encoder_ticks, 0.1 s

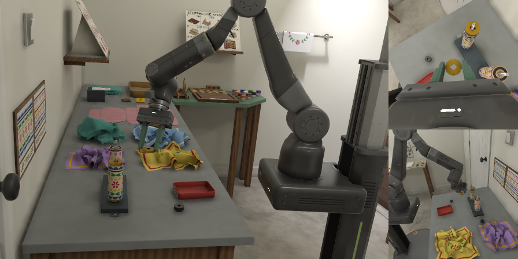R joints 4 40 85 41 54 80, 575 32 173, 16 52 -84, 95 -31 -1, 41. Torso joints 482. Base. Camera 530 1231 592, -8 -96 -28, -100 6 8
2095,2506,3011,2512,2665,2956,41,482,0,0,2048

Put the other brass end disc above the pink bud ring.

2118,2525,2928,2486,2702,3014,33,482,0,0,2048
